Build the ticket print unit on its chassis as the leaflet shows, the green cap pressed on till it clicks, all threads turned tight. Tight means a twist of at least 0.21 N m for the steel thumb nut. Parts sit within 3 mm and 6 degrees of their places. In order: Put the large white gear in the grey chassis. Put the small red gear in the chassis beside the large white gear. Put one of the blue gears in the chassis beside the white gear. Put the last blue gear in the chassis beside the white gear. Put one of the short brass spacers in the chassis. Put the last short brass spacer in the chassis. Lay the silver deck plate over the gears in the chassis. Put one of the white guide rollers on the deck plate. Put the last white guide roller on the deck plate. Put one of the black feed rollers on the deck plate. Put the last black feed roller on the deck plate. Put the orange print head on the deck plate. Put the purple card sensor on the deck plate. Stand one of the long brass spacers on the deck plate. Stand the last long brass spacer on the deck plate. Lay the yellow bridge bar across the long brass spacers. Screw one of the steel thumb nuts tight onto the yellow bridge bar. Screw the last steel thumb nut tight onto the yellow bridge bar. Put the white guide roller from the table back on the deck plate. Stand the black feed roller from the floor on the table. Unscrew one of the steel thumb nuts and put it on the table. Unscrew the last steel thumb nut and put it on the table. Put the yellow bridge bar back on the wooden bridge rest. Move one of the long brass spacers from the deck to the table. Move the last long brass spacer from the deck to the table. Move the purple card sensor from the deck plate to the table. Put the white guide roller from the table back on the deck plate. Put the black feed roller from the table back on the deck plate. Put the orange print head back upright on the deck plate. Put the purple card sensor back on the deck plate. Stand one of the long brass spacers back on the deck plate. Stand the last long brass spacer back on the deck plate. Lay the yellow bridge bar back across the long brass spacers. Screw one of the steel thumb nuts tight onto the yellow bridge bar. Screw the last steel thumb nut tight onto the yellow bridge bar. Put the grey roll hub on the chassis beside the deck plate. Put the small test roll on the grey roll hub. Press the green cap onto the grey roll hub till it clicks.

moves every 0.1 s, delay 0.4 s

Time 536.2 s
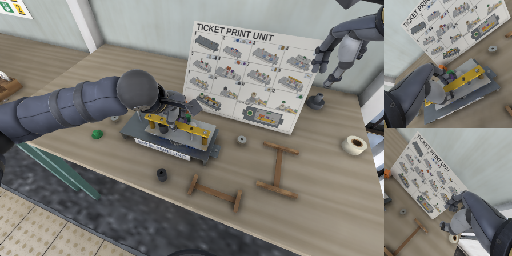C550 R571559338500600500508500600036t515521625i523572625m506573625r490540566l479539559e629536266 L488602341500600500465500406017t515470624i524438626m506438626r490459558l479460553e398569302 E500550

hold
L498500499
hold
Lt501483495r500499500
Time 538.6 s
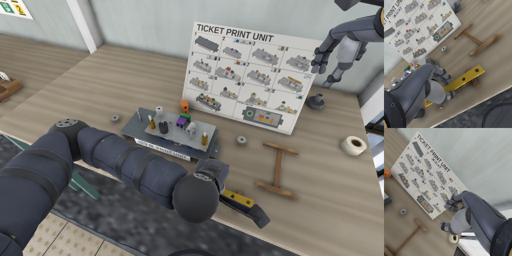C550 R571560338500600500508500600036t515521625i523572625m506573625r490540566l479539559e629537266 L515621299501600500462500407017t515471624i524439626m506439626r490457556l478459551e430584309 E500550

L499503499501498500500
L500505499502496501500
L500506499501496501500t502483494
L500505500501497501500
L499506500
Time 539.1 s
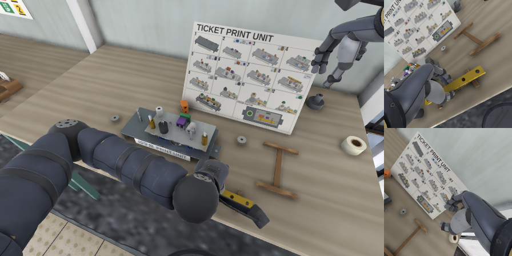C550 R571560338500600500508500600036t515521625i523572625m506573625r490540566l479539559e629537266 L515622299501600500462500407017t514470624i524439626m506438626r490457556l478459551e430584309 E500550

L499506499
hold
L499502499
hold
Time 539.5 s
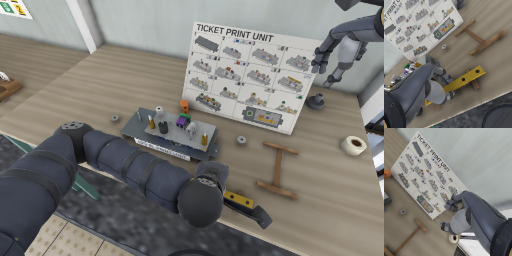C550 R571560338500600500508500600036t515521625i523572625m506573625r490540566l479539559e629537266 L515624300500600501467501406017t514470624i524439626m506438626r490457556l478459551e432585309 E500550

Lt503483495m499509496
Lt502487497i499507498m499507497
Lt501496499i500502499m500502499
L499499498t499500500i500499500m501499500
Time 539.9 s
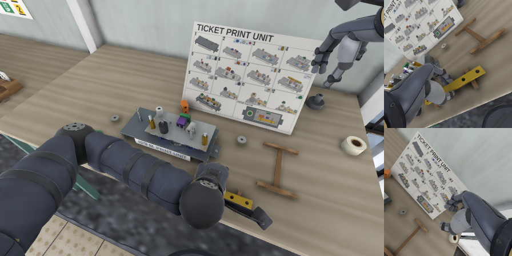C550 R571560338500600500508500600036t515521625i523572625m506573625r490540566l479539559e629537266 L515626300499600502467501406017t514470624i524439626m506438626r490457556l478459551e433586309 E500550

Lt499502500i500498500m501497500
L499500499t500503500i500497500m500497500
Lt500504500i500496500m500496500
Lt501504500i500493500m500494500r500500503l500500503
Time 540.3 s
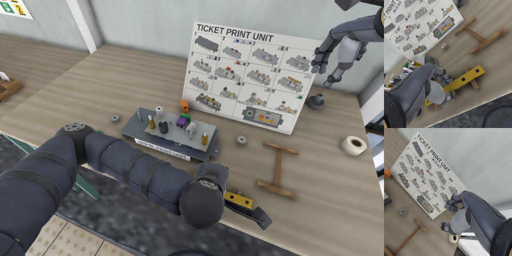C550 R571560338500600500508500600036t515521625i523572625m506573625r490540566l479539559e629537266 L515626300499600502467501406018t515471624i524439626m506438626r490457556l478459551e433586309 E500550

Lt501502500i500495500r500501504l500501503
Lr500502507l501502506
L499500499t500502500i500497500m500497499r500501504l500501503
L499492499r500499503l500500503
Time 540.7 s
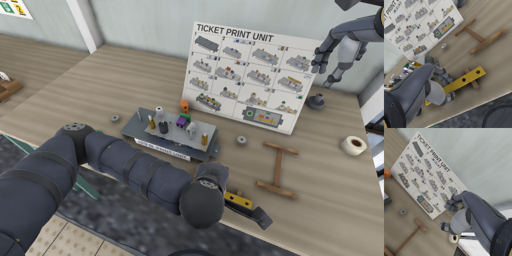C550 R571560338500600500508500600036t515521625i523572625m506573625r490540566l479539559e629537266 L515625300499600502467501406025t514475624i524435626m507434626r490457556l478459551e433586309 E500550

L498483501r500500502l500500502
L497473507500501500500r500500502
L495465515500502500500e496474510
L494463523499503500500r500501501l501500501e489458513
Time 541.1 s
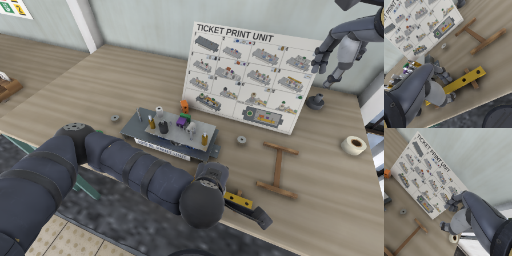C550 R571560338500600500508500600036t515521625i523572625m506573625r490540566l479539559e629537266 L515625300499600502467501406033t515477624i524430626m507429626r490459562l478460556e433586309 E500550

L493463530499504500500r500501501e484458510
L492465534500504499500r500501501e481467505
L491468535500504499500e484478501
L491472537499503499500r500500501e485482500
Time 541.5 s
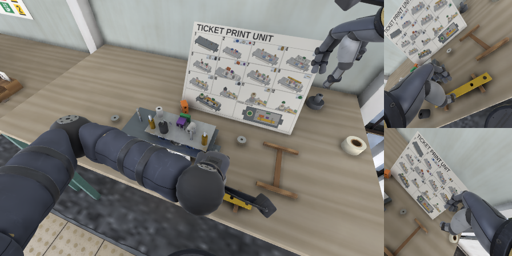C550 R571560338500600500508500600036t515521625i523572625m506573625r490540566l479539559e629537266 L514614304499600502466501406036t515478624i524428626m507428625r490459564l478460558e431580311 E500550

L491479538499503500500e490488499
L492498532500502500500e494503498
L494517522l500501501e498517497
L496523510
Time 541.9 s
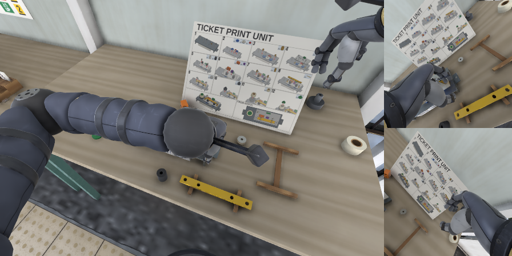C550 R571560338500600500508500600036t515521625i523572625m506573625r490540566l479539559e629537266 L512599318500600501461501408036t515478624i524428626m507428625r490460566l479460559e422565313 E500550

L498518503
L499511499
L499504498
hold
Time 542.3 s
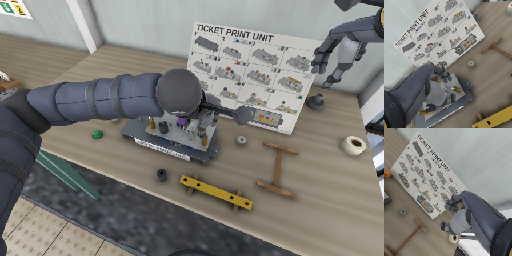C550 R571560338500600500508500600036t515521625i523572625m506573625r490540566l479539559e629537266 L509596330500600500458499409036t515478624i524428626m507428625r490460566l479460559e416565312 E500550

hold
L498507498t500496500i500505500m499504500
L498514498t500495500i500506500
L498517498i500506500m500504500
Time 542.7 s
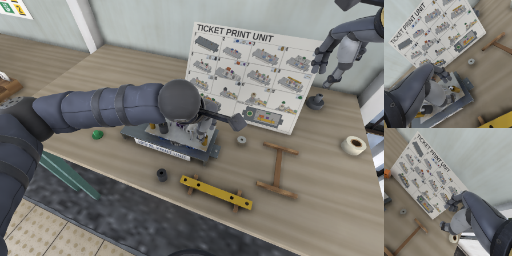C550 R571560338500600500508500600036t515521625i523572625m506573625r490540566l479539559e629537266 L509602332500600500458500409036t515478624i524428626m507428625r490460566l479461560e416569311 E500550

L498515498t500496500i500506500m500504500
L499509498t500496500i500506500m500504500
Li500506499m500504500
L499501499t500496500i500506499m500504500
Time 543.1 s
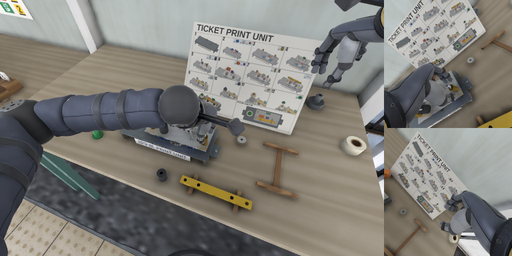C550 R571560338500600500508500600036t515521625i523572625m506573625r490540566l479539559e629537266 L508606332500600500458500409028t515475624i524433626m506431625r490460566l479461560e415570310 E500550

Lt500496500i500505500m500504500
Lt500496500i500502500m500504500
Lt500496500i499499500m500504500
Lt500496500i499498500m500499500
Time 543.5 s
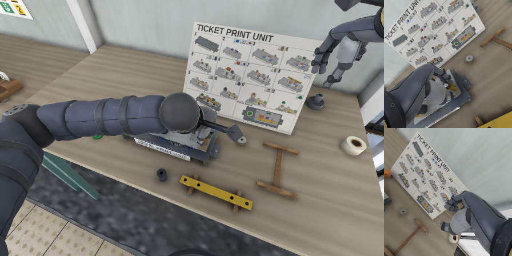C550 R571560338500600500508500600036t515521625i523572625m506573625r490540566l479539559e629537266 L508609332500600500458500409018t515471624i524440625m506436625r490460566l479461560e415573309 E500550

Lt500498499i499503499m500501499
Lt501493497i499507498m500504498r500500498l500499498
Lt501490496i499509497m500507497r500500497l501500497
Li499508498m500506498r500500497l501499497
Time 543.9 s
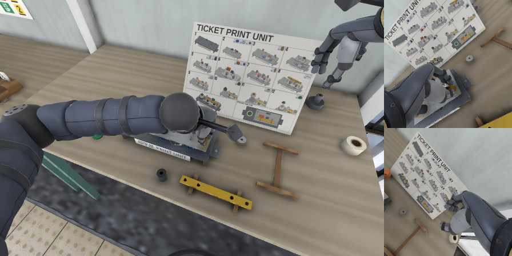C550 R571560338500600500508500600036t515521625i523572625m506573625r490540566l479539559e629537266 L508609332500600500458500409012t515467624i524441626m506439626r490460566l479461560e415573309 E500550

Lr500500497l501499497
L499496498t501490497r500500497
L499490498r500500497l500500498
L499485499r500500497l500500498
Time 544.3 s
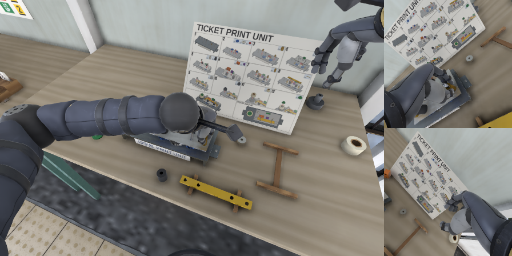C550 R571560338500600500508500600036t515521625i523572625m506573625r490540566l479539559e629537266 L508609332500600500458500409009t515465624i524442625m506440625r490460564l479461558e415573309 E500550

L498482499t501489497l500500498
L498481498r500499497l500499498
L499481498t501488496l500499498
L499482499i498507497m499506497l500499498e508486506
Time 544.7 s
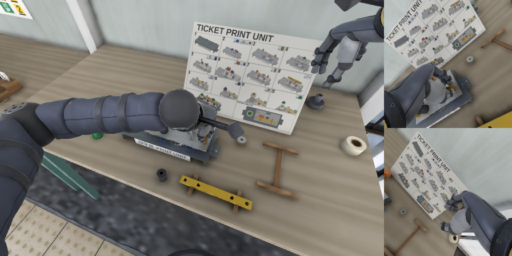C550 R571560338500600500508500600036t515521625i523572625m506573625r490540566l479539559e629537266 L508606332500600500458500409009t515465624i524443626m506440625r490460561l479460555e415572310 E500550

L498482499r500499499
L500482498t502488496l500499499
L504483497t502487496r499499499
L512493496t502485495i498508497m500506498r499499499
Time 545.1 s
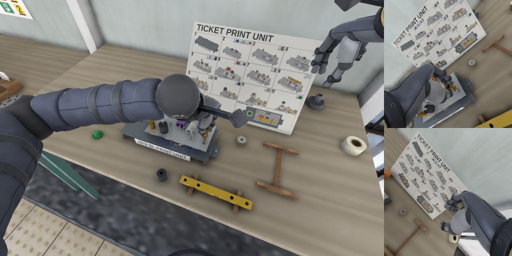C550 R571560338500600500508500600036t515521625i523572625m506573625r490540566l479539559e629537266 L508598332500600500458500409009t515465624i524443626m506440625r490459557l478459552e416568311 E500550

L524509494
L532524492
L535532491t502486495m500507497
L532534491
